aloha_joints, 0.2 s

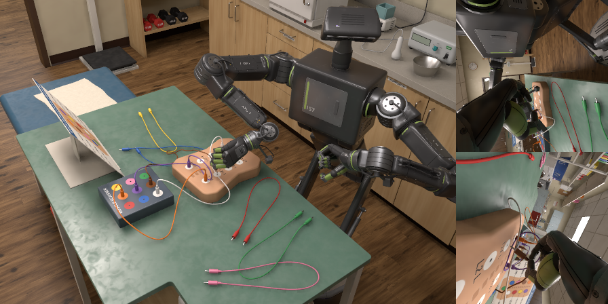R joints 106 23 -127 126 33 -110 60, 469 -209 1010, 34 -86 -38, 93 37 -1, 0, tips 18 36 107, 19 49 108, 6 45 62, -10 43 56, -22 42 51. L joints 54 64 -38 119 129 -74 -109, 365 147 1088, 44 -59 -68, 80 60 -1, 12, tips 18 -28 106, 18 -66 107, 7 -44 74, -10 -41 66, -21 -39 60. Torso joints 431. Base. Camera 1345 589 1989, -60 -50 -62, -64 77 1
[0.947, 1.125, -0.661, 2.083, 2.255, -1.300, -1.899, 0.12, 0.018, -0.028, 0.106, 0.018, -0.066, 0.107, 0.007, -0.044, 0.074, -0.010, -0.041, 0.066, -0.021, -0.039, 0.060, 1.855, 0.406, -2.216, 2.207, 0.574, -1.917, 1.050, 0.00, 0.018, 0.036, 0.107, 0.019, 0.049, 0.108, 0.006, 0.045, 0.062, -0.010, 0.043, 0.056, -0.022, 0.042, 0.051, 0.431, 0.000, 0.000, 0.000]

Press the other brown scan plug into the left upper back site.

[0.947, 1.125, -0.661, 2.084, 2.255, -1.299, -1.899, 0.13, 0.018, -0.028, 0.106, 0.018, -0.066, 0.107, 0.007, -0.044, 0.074, -0.010, -0.041, 0.065, -0.021, -0.039, 0.060, 1.846, 0.405, -2.223, 2.203, 0.565, -1.917, 1.053, 0.00, 0.019, 0.043, 0.104, 0.022, 0.041, 0.103, 0.006, 0.044, 0.063, -0.011, 0.043, 0.056, -0.022, 0.042, 0.051, 0.431, 0.000, 0.000, 0.000]
